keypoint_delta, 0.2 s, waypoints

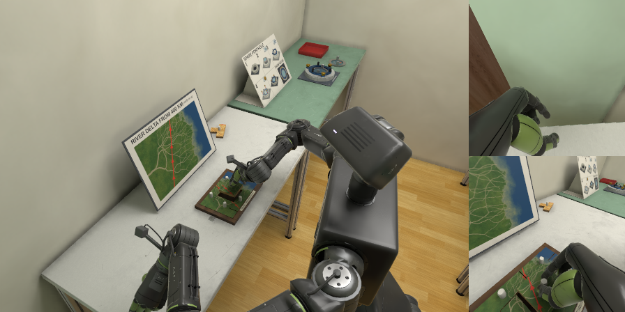R -10 910 936, -49 87 5, 14 2 99, 2, tips 15 34 124, 16 57 126, 6 45 64, -10 43 57, -22 41 52. L -258 862 438, -48 87 12, 22 -1 98, 16, tips 15 -25 125, 15 -68 126, 6 -43 75, -10 -40 66, -21 -39 59. Base. Camera 983, 0 64 77, 100 0 0

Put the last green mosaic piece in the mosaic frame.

R498512496500500502499500493t501507498i501492498m500500500r500500500l501499501 L500500500499499496501499504t500500500i500500500m500500500r500500500l500500500 B500500500
